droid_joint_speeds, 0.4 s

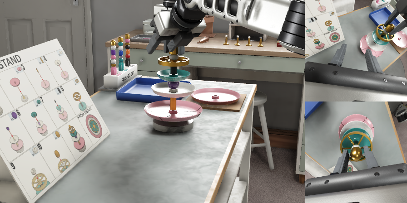R joints 122 9 -128 55 -47 86 149, 557 -106 229, 0 0 -100, -90 43 -1, 38. L joints 111 46 -98 97 -77 45 3, 557 89 272, 50 -58 -64, -75 -66 0, 48. Torso joints 343. Base. Camera 352 1195 484, 19 -94 -30, -98 -20 0

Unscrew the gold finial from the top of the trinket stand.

[0.00, 0.00, 0.00, 0.00, 0.00, 0.00, 0.05, 0.80, 0.00, 0.00, 0.00, 0.00, 0.00, 0.00, 0.00, 0.56, 0.000, 0.000, 0.000, 0.000]
